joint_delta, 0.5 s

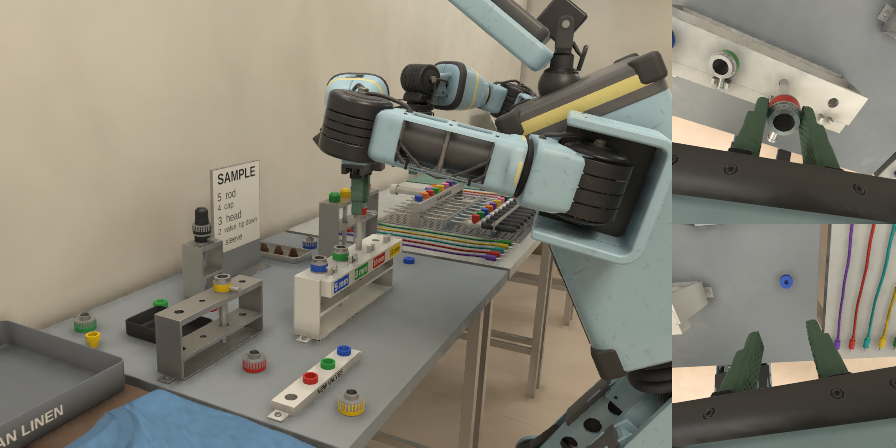R joints 135 64 -90 118 -75 100 -125, 423 -310 244, 0 0 -100, 0 -100 0, 44. L joints 128 12 -90 92 101 -92 80, 468 -6 208, 0 0 -100, -1 -100 0, 31. Torso joints 405. Base. Camera 107 1190 501, 31 -91 -26, -94 -33 2

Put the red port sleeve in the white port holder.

R500500500500500500500500 L443502453519440558512494
